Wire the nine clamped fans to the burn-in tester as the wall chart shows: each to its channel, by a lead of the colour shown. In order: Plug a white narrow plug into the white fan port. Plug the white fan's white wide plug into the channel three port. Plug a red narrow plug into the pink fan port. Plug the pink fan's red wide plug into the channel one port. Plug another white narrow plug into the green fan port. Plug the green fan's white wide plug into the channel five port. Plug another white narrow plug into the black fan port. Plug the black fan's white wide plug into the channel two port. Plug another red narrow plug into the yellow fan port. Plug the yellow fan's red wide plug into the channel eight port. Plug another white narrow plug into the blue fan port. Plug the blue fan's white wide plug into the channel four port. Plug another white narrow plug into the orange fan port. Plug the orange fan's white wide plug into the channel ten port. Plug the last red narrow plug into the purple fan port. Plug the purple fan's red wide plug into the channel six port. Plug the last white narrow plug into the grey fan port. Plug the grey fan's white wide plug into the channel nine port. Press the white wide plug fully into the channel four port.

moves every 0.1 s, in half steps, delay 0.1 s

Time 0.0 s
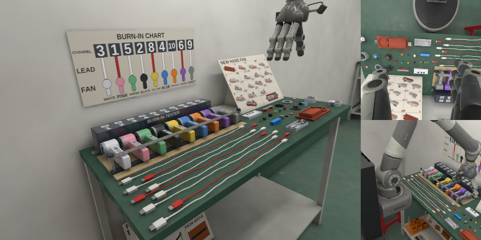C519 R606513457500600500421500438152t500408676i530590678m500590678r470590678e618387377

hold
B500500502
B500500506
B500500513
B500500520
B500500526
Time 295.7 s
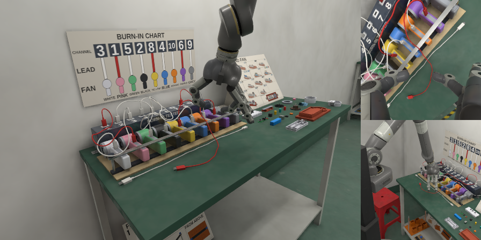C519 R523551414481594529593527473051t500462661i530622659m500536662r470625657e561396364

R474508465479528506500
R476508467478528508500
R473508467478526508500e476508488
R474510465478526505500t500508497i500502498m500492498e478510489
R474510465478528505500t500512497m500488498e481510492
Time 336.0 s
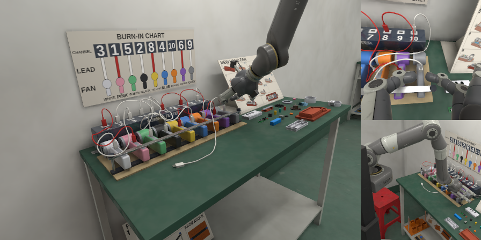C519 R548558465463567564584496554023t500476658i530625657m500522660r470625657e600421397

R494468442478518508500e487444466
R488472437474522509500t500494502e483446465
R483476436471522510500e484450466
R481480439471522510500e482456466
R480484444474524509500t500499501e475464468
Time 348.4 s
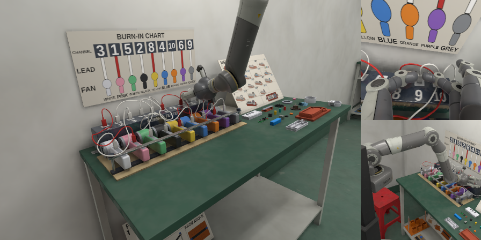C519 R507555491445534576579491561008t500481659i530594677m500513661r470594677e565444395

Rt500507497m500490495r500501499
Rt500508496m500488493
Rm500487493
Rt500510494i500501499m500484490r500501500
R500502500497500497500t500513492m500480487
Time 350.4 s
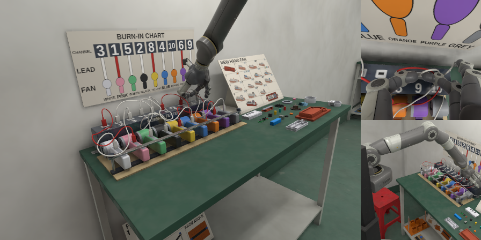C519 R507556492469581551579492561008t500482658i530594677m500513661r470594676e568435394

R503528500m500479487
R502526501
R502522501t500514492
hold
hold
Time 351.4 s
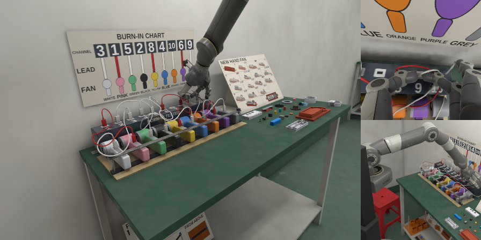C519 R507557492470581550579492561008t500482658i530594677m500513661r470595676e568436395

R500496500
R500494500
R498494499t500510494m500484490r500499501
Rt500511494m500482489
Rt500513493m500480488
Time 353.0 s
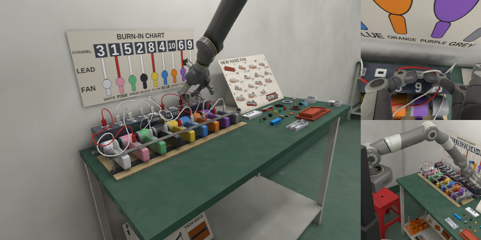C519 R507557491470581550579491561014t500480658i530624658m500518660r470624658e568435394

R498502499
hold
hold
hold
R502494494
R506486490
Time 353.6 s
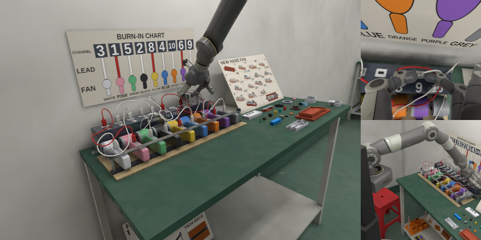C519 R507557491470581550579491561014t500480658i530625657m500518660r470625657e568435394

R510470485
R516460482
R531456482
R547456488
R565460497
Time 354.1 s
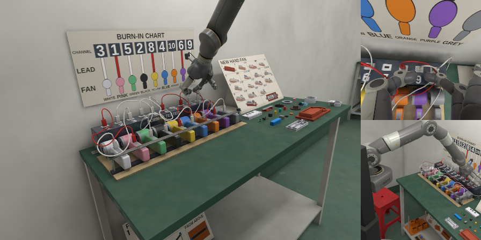C519 R511549487470581551579491561014t500480658i530625657m500518660r470625657e570425391

R576464504
R568468503
R554470498
R516474493
R479478485
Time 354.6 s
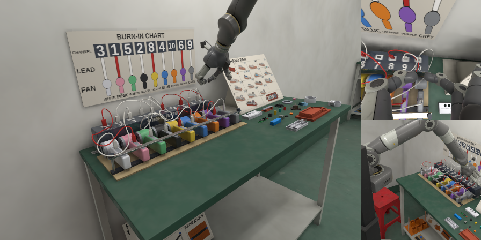C519 R529539487470581551579491561014t500480658i530625657m500518660r470625657e585414390

R451484474500500500500
R442486467t500496500m500504500
R460482458500500503500t500488500m500512500
R487478450502500504500t500482503m500520505
R517476443503500505500t500481510m500519510
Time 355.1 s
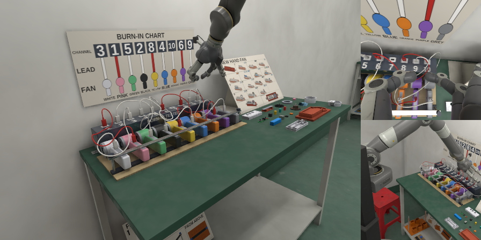C519 R518534479469580551579492561021t500477658i530625657m500521660r470625657e577408384

R532476438502500507500t500485511m500514510
R540474434502500507500m500508507e519448461
R541474436502500507500m500503503e518450457
R539476436502498507500t500497502
R541476436502498507500t500499501
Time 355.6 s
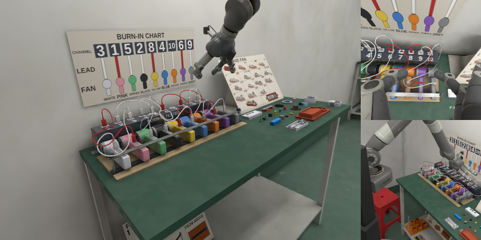C519 R527526462464577553579495561063t500456669i530625657m500543672r470625657e579394373

R543476437502500507500
R540476437502500507500t500502498
R539478439502500507500t500501499
R535478443502500507500
R528484458
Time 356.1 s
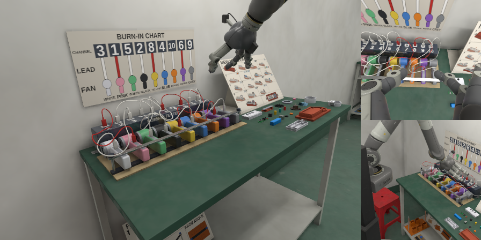C519 R538519444459572555580499561063t500456670i530625657m500543672r470625657e588383362

R516490475500498503500
R506496490
hold
hold
R498500499
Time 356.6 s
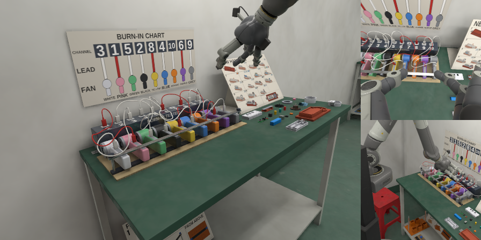C519 R542517438457571556579500561064t500456670i530625657m500543672r470625657e591380358

hold
R504500495497502500500t500504495m500492488
R509500489493506499500t500512488m500488488
R508500481487510497500m500489490
R502502476484514494500t500508492m500490497
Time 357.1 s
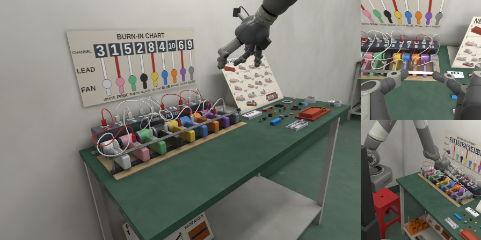C519 R543517436458573555580502559051t500460666i530625657m500535663r470625657e592379357

R480506480484512494500m500489499
R441512495491506495500t500502499m500495500
R415518507498502496500t500502501m500495500
R406520509501500496500t500504502m500497500
R404518511501498496500t500506501
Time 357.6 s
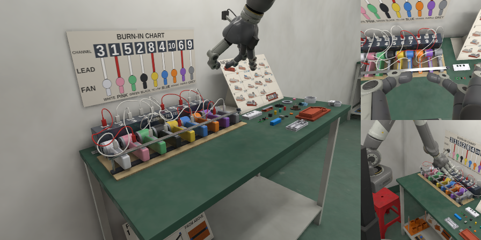C519 R533520433465579550585504552031t500469657i530625657m500523660r470625657e583380355

R404518511503498497500
R404520511503500497500t500505500
R403520510503500497500t500500499m500498499
R404518511503500497500t500502498i500498502m500494497r500498502
R407516511503498497500t500500499i500499500m500499499r500499500
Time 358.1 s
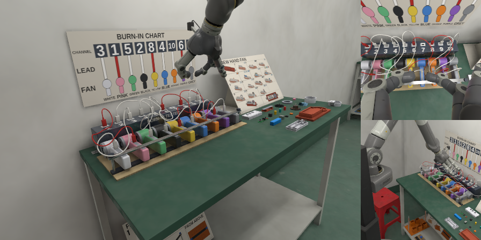C519 R506525436467580550585501553022t500475658i530625657m500521660r470625657e560390353

R406518509503498497500t500503499i500498502m500496498r500498502
R404520511503500497500t500502501i500502498m500503502r500502498
R404520511503500497500
R407518511503498497500i500503497
R416520513503498497500i500503497
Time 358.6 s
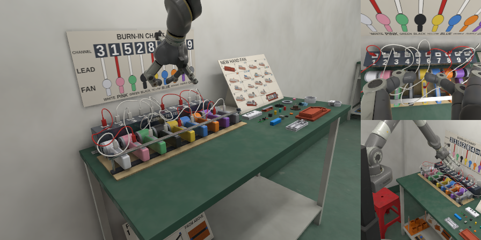C519 R480531439470581551584498554018t500477658i530622659m500519660r470622659e540403348

R426526513503500497500e453560494
R440532515503500497500
R458536519503500497500
R470538519503500497500
R479540519503502497500
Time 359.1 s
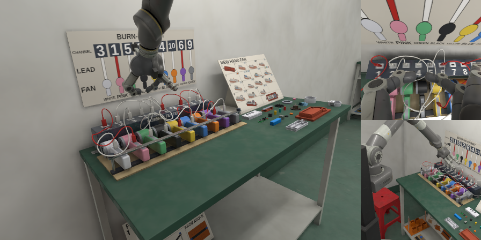C519 R461539444472581552584494554019t500478658i530622659m500520660r470623659e527420347

R487536515
R492524512503500500500
R498512509
hold
hold
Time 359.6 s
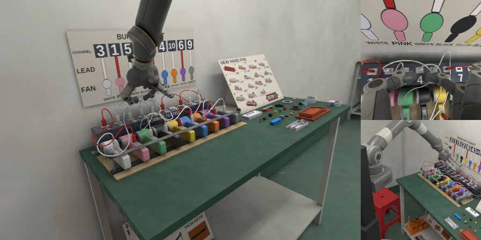C519 R457547447474581553584491554019t500478658i530622659m500520660r470623659e523431349

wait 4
R502498501
hold
hold
hold
R500504503
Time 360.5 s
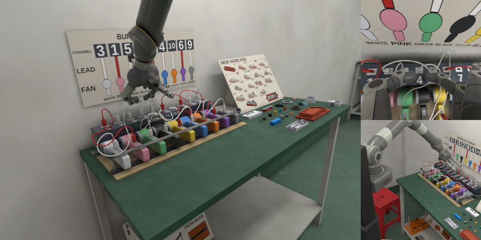C519 R457546448474580553584491554019t500478658i530622659m500520660r470623659e523430349

R499506504
R496512507
R494516510
R494520513
R494520513
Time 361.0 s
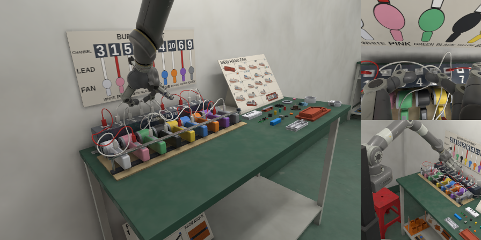C519 R457549449474581553584491553019t500478658i530622659m500520660r470623659e523433350

R494520513
R494516513
R498514509
R498508506
hold
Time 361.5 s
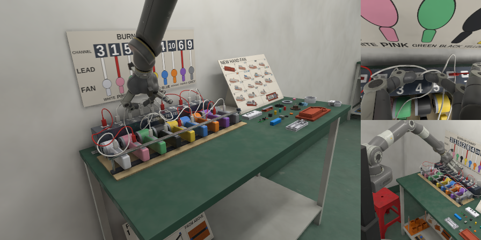C519 R455554453474581553584491554019t500478658i530622659m500520660r470623659e523440353

hold
Rt500504500i500503497m500496500r500502498
Rt500505500m500495500
Rt500505500m500495500
Rt500504500i500503497m500495500
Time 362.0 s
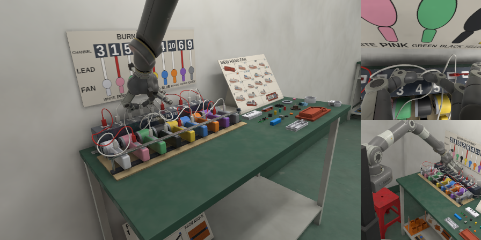C519 R455554453474581553584492554013t500481658i530622660m500517660r470622660e523440354

Rt500504500m500495500
Rm500495500
Rt500501500m500495500
Rt500499499m500494499
Rt500499499m500494499
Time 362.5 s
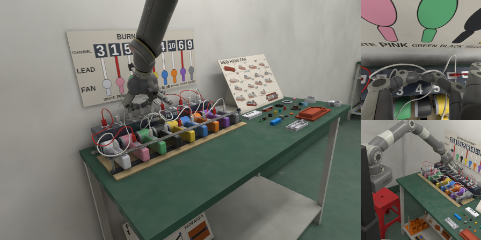C519 R455554453474580553584492554004t500483659i530621660m500511661r470622660e523440354

Rm500494499
Rm500494499
Rt500502499m500498498
Rt500505498i500502498m500495497r500501499
Rt500507497i500498501m500493495r500498502
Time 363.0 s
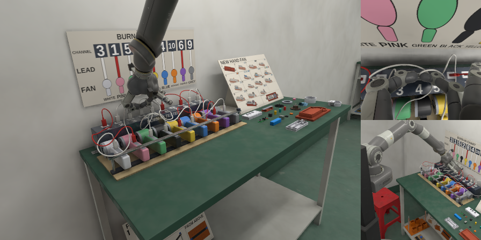C519 R455554453474581553584491554003t500481659i530621660m500507661r470622660e523440354

Rt500508496i500494504m500491494r500493505
Ri500493505r500492507
R502500501i500495503m500491495r500492506
R504500501t500507497i500499501r500492505
R507502501i500501499r500492505
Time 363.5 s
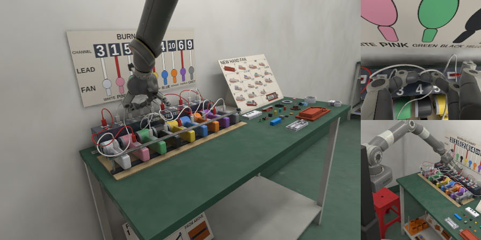C519 R455555453474581553584492554001t500483658i530606671m500507660r470612667e523440354

R506508502r500492505
R504512501i500501499r500492505
R504516501i500497502r500493504
R504520501i500495503m500491495r500496502
R504524501
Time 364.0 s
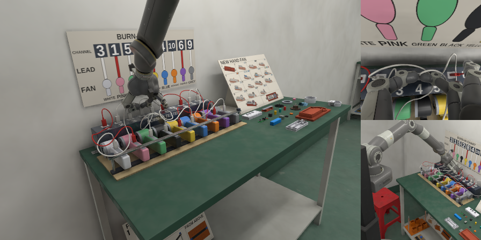C519 R455555453473580553584492554000t500482659i530607671m500506659r470600674e523440354

R506526502i500498501r500498501
Ri500498501r500498501
R506524502i500498501
hold
hold
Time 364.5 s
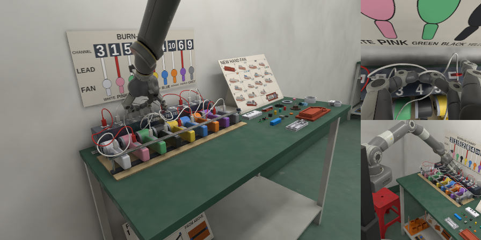C519 R455556453473580553584492554000t500482659i530602673m500505657r470598675e523441354

Ri500498501r500499500
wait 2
R506516502i500498501r500498501
R506514502
R503510503
R503504503i500499500
R503500503i500499500
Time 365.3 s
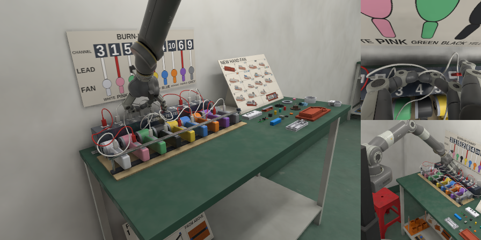C519 R455557453473580553584493554000t500482659i530599675m500504657r470595676e523441355

R502498504i500499500
R502496504t500509495i500497501
Rt500508495i500499500m500494497r500501499
Rt500505496i500510495m500500499r500511494
Rt500501498i500517491m500508501r500517491
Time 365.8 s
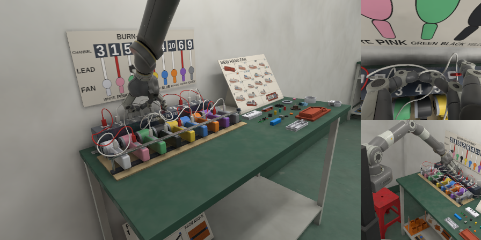C519 R455556453474581553584492554000t500481660i530596676m500505659r470595676e523441354

Rt500499498i500521487m500512501r500522487
Ri500515489m500511501r500518488
Ri500511491m500508501
Rt500500499i500508493m500503501r500506495
Rt500500499m500501500r500505496
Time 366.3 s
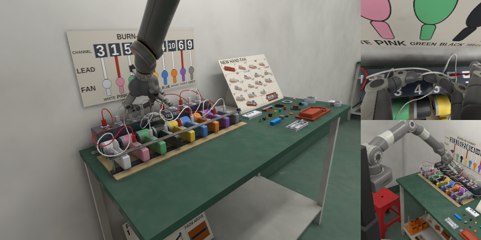C519 R456556453474581553584491554013t500480658i530619662m500517660r470619662e523441354

R498498499r500505496
R500496497
R502490494
R506484490
R507482485
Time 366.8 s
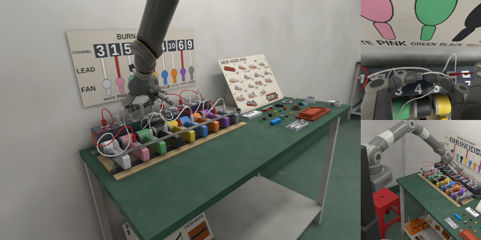C519 R456555453474580553584491554014t500481657i530624657m500518660r470624657e522440354

R506480487t500500501m500499500
R506482490
R505488491
R502494494
hold
